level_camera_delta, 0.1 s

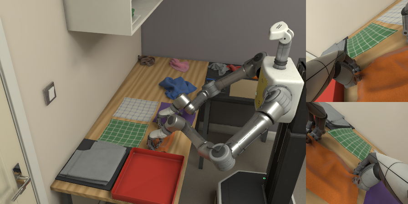R 68 1180 1595, -2 100 0, -99 -2 15, 0, tips 18 44 132, 26 57 135, 6 59 134, -11 55 131. L 16 1180 1403, -2 100 1, 99 2 -15, 0, tips 18 -45 132, 26 -59 134, 7 -61 134, -11 -57 131. Base. Camera 1195, 0 53 85, 100 0 0

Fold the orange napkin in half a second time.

R500502500500500500500t502522491i496485494m500492497r500498500 L500502500500500500500t502480491i497514495m499507497r500501500 B500500500
